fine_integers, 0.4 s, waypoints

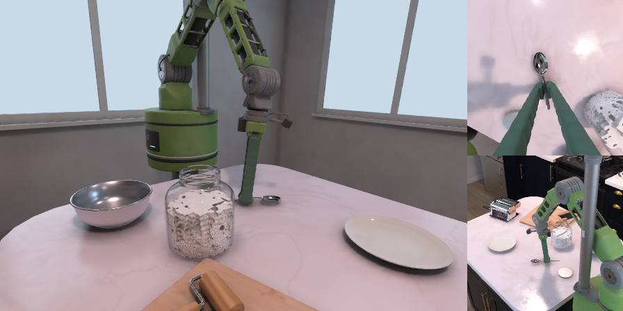R 168 593 26, 7 -5 -100, 64 77 1, 5. Camera 643 1084 324, -63 -73 -26, -76 65 2
16753,59322,2599,10450,28738,-369,501

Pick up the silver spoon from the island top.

16762,59314,2602,10452,28745,-377,2902
